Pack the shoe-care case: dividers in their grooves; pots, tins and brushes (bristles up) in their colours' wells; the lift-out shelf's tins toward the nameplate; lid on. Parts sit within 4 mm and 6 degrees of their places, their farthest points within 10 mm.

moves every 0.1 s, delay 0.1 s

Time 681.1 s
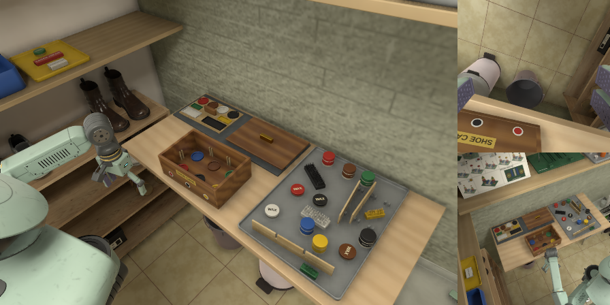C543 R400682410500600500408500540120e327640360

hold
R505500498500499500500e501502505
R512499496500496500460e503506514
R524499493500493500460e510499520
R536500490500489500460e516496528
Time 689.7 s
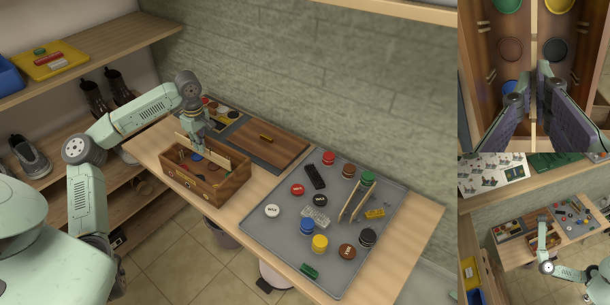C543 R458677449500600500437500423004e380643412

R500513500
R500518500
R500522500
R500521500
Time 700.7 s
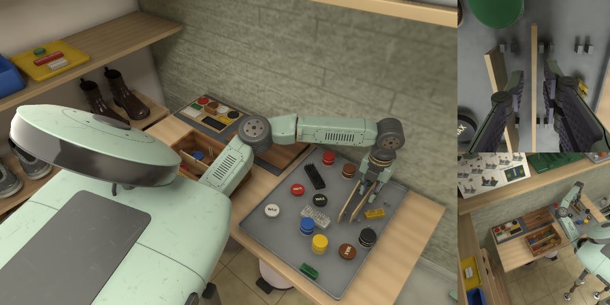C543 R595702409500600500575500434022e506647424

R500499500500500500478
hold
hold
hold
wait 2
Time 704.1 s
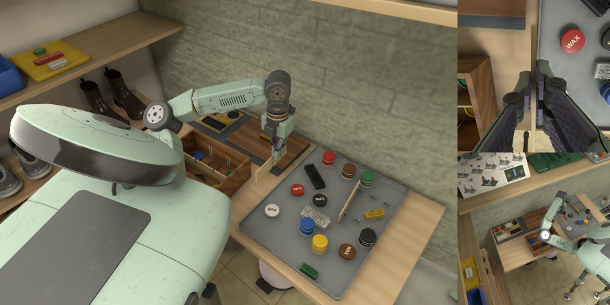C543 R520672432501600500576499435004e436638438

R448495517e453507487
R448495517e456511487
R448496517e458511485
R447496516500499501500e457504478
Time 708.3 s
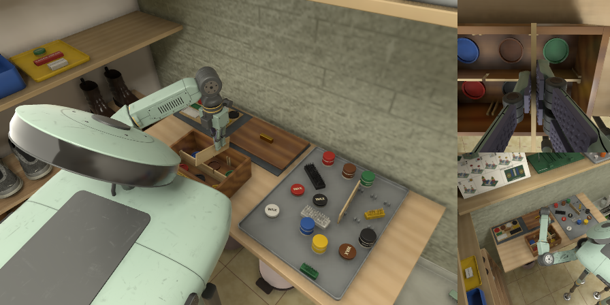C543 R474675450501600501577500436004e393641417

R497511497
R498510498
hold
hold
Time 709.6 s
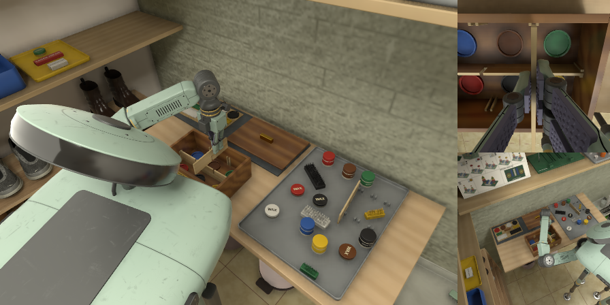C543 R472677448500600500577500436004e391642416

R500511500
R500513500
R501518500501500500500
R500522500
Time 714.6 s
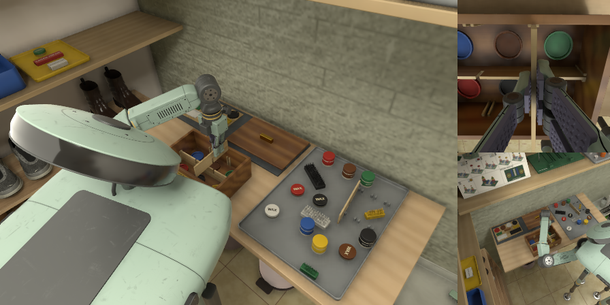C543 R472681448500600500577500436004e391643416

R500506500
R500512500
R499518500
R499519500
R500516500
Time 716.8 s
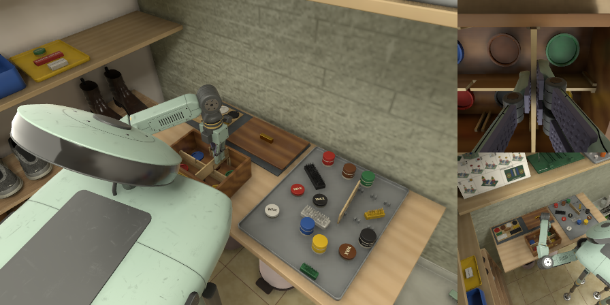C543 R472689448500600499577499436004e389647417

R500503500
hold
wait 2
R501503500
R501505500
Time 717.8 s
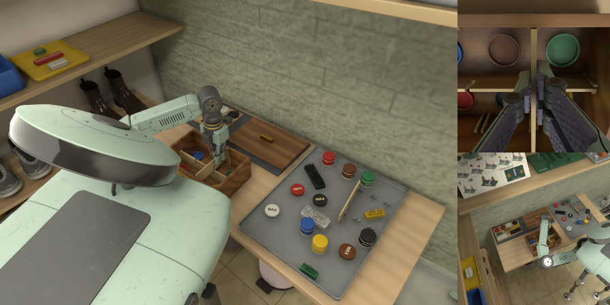C543 R472690448500600499577500436004e389647417

hold
R500499500
R500492500
R500494500
R500500500
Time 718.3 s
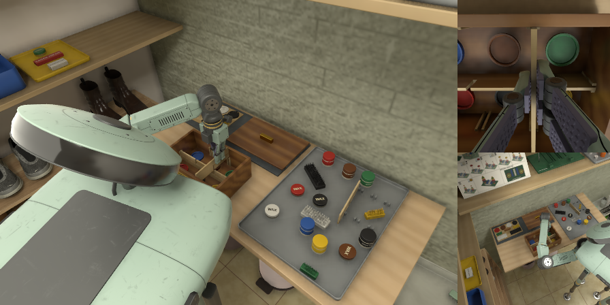C543 R472689448500600500577500436004e389647417

R501503500
hold
R500502500
hold
R500502500
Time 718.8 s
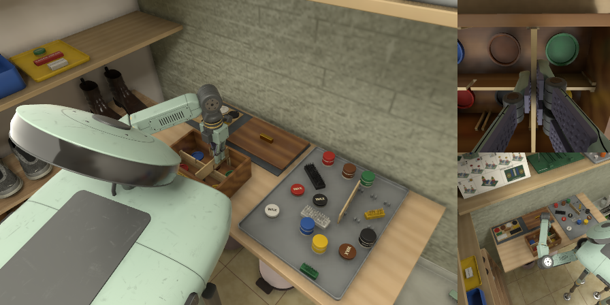C543 R472689448500600499577500436004e389647417

R500504500501499500500
R500506500
R500507500
R500508501
hold
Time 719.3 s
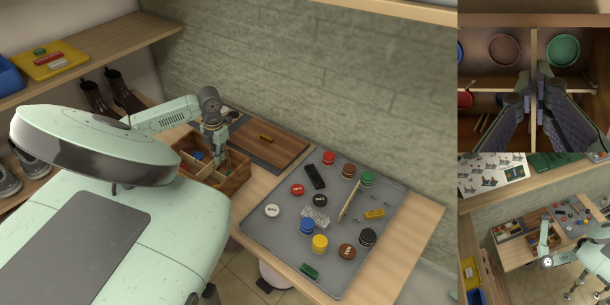C543 R472691448500600500577500436004e389647417

R500503500
hold
hold
R500508500e500507503
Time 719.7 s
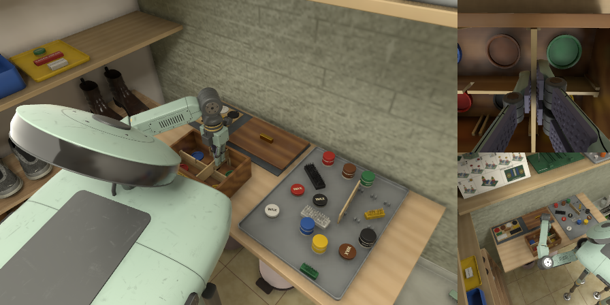C543 R472692448500600500577500436004e389648417

R500514500
R500519500
R500520500
R500518500
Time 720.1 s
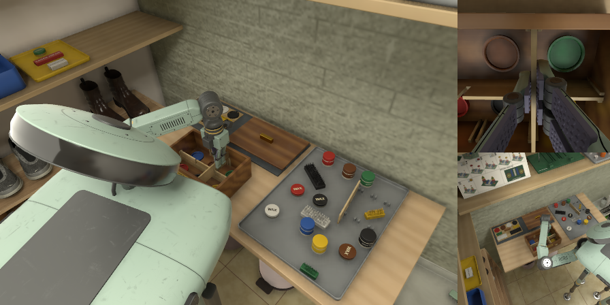C543 R472696448500600500577500436004e388651418

R500514500
R500511500
R500509501
R500507500
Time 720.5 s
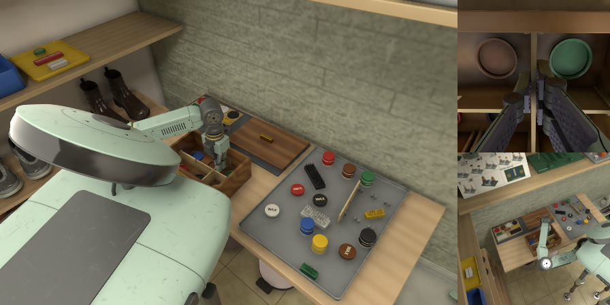C543 R472701448500600500577500436004e388653418

hold
hold
R500503500
R500500500500500500510
R500500500500500500509
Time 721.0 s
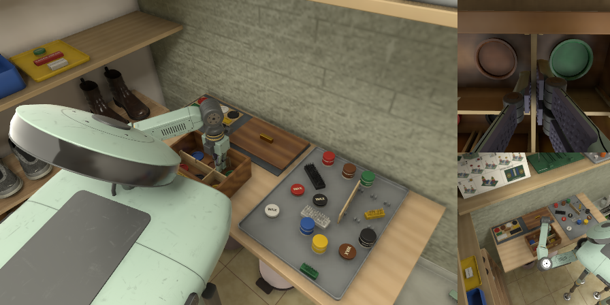C543 R472702448500600500577500436004e388653418

hold
hold
R500499500
R500494500
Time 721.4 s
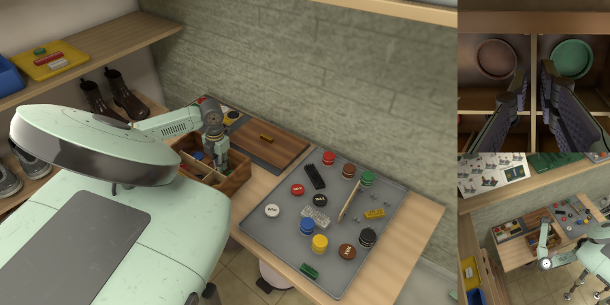C543 R472702448500600500577500436015e387653418

R500488500
R500479500
R500470500
R500463500
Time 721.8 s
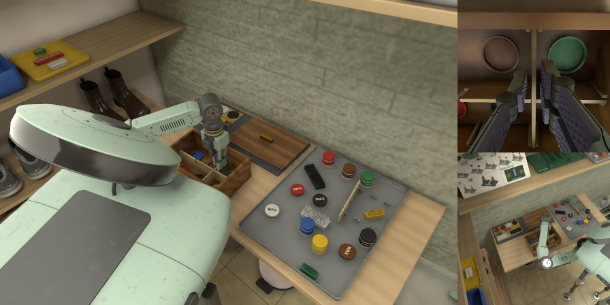C543 R472695448500600500577500436015e388651417

R503460499
R518466495
R534474489499499500507
R546485485
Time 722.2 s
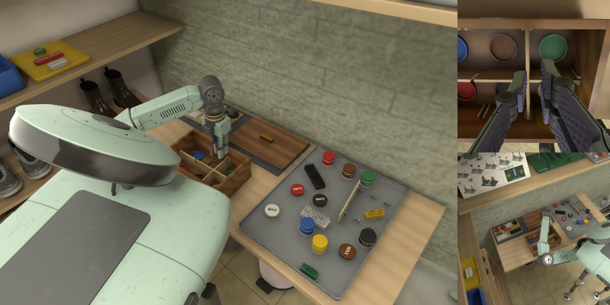C543 R477679446500600500577500437015e392643418

R549495483500499500500
R552501483e541494525
R552504483e544503528
R552505483e546500524
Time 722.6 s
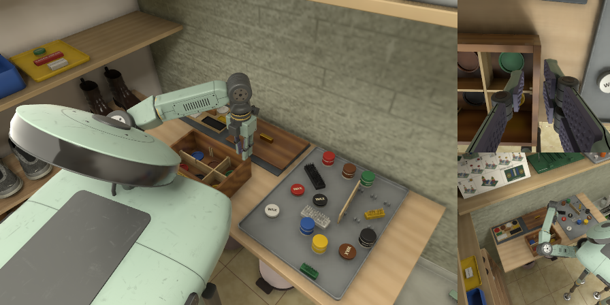C543 R498677439499600500578500437022e408635426

R550504483500499499500e547502521
R551504483e549506520
R551506484500499499500e551503515
R551505483e550499509
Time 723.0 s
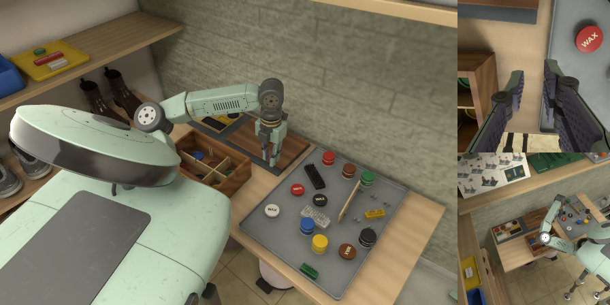C543 R520679432499600499579500438022e429637436

R551504483e553507510
R551504483500499499500e555509507
R552505483e553504501
R551504483e550500495
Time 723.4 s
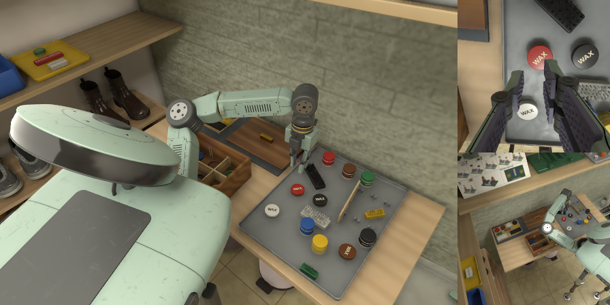C543 R542681425499600499579500439022e452638440

R551503483501499499500
R552504484
R550504484
R549505484
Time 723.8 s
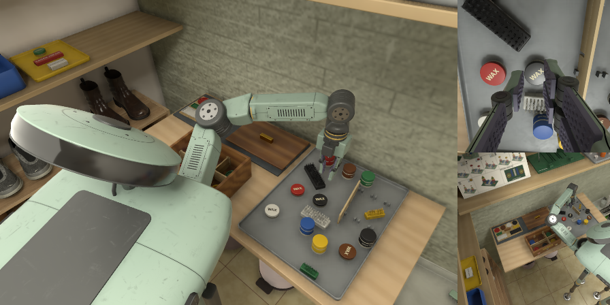C543 R564683417499600500580500440022e475638436

R548508485500499499500
R537516489
R523523494
R510521498
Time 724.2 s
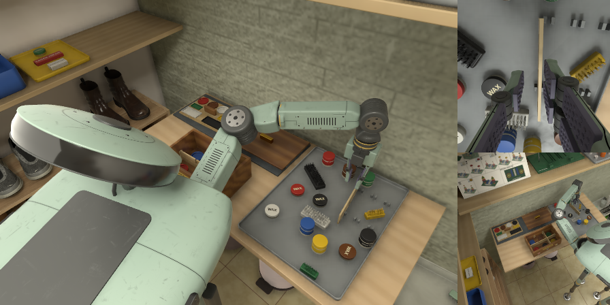C543 R582688411499600499581501441022e494641429

R503514500
R500506501
hold
hold
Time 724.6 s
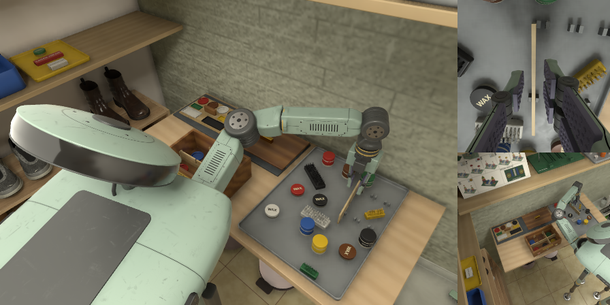C543 R584693411500600500581500441022e496644429

hold
R499504500
R499510500
R500515500
R500517500
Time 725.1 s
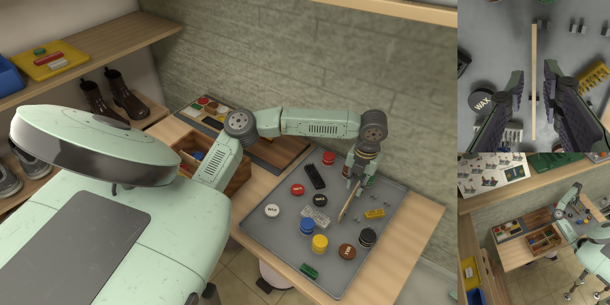C543 R583696411500600500581500441022e495645430

R500516500
R500512500
R500506500
hold
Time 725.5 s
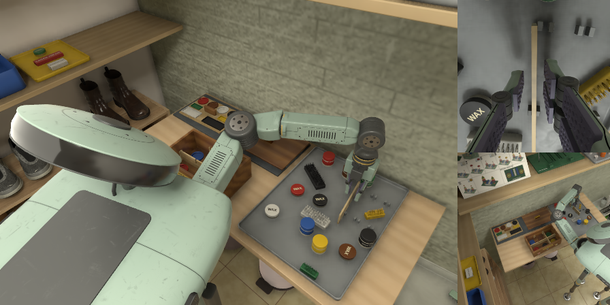C543 R583702411500600500581500441022e495647431

hold
R500499500500500500478
hold
hold
hold
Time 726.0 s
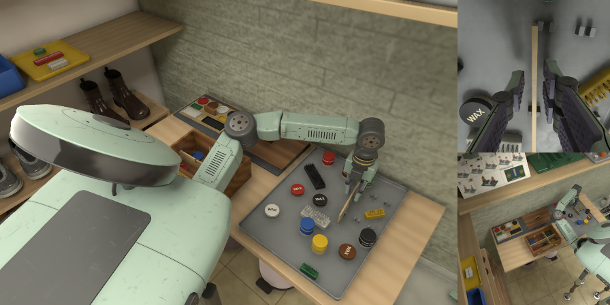C543 R583702411500600500581500441018e495647431

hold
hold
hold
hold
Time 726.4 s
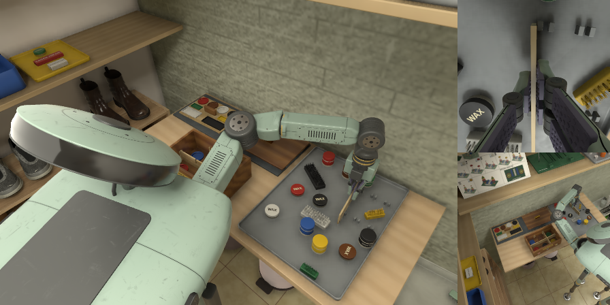C543 R583702411500600500581500441004e495647431

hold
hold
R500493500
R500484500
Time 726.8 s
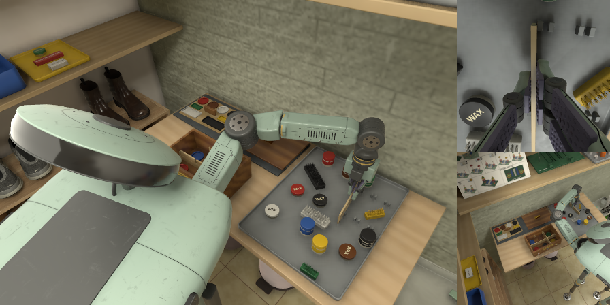C543 R583702411500600500581500441004e495647431

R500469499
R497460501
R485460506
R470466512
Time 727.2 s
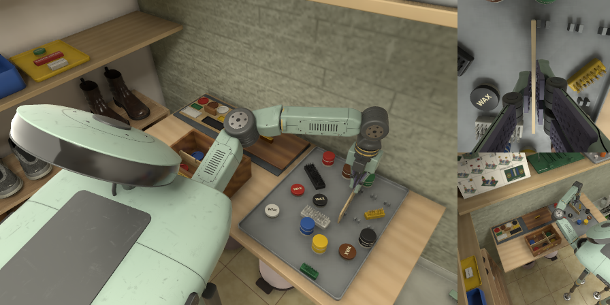C543 R583691411500600500581500441003e495642429

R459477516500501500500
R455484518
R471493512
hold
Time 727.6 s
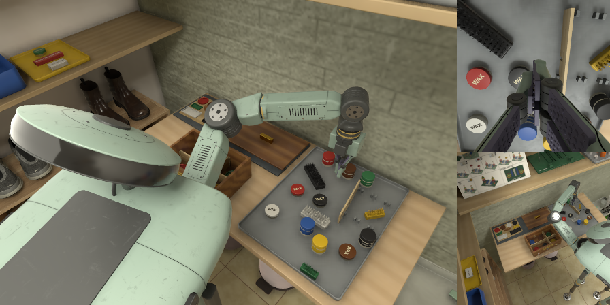C543 R568679417501600500580499440000e480636434

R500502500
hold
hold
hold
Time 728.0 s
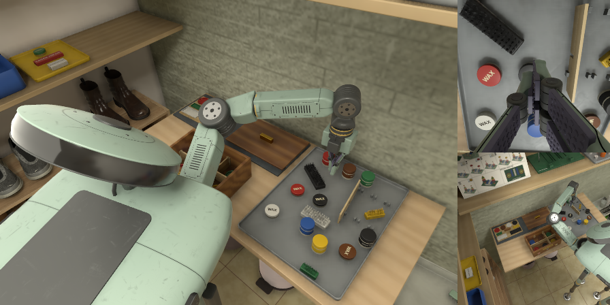C543 R565679418500600500580500440000e478636434

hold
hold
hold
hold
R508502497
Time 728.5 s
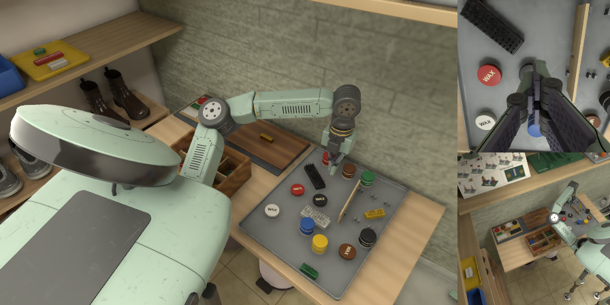C543 R565679418500600500580500440000e478636434

R517506494500500500522
R530512490
R538518487500499500500
R536524487
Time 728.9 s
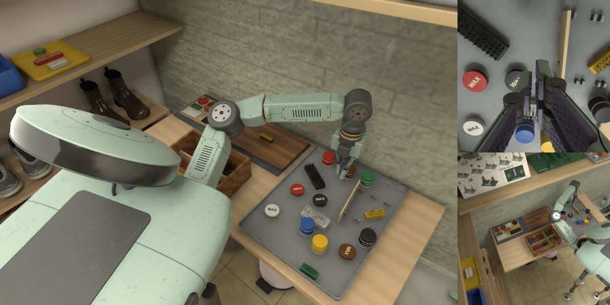C543 R574682415500600500580500440008e485637432

R527527490
R515522495
R505514498
R501507500
